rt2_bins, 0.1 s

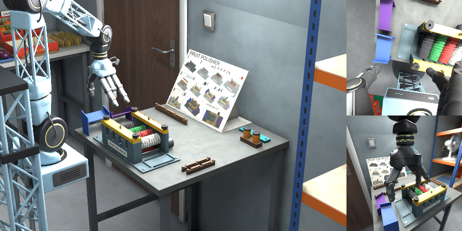R 417 162 200, 0 0 -100, 13 -99 0, 120, tips 0 -74 176, 30 123 158, 0 69 178, -30 123 158. Base. Camera -761 -1801 1104, 57 72 -40, 78 -62 0

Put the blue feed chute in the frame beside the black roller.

0 130 136 124 128 128 156 50 128 128 128 128 129 128 128 128 128 128 128 128 128 128 128
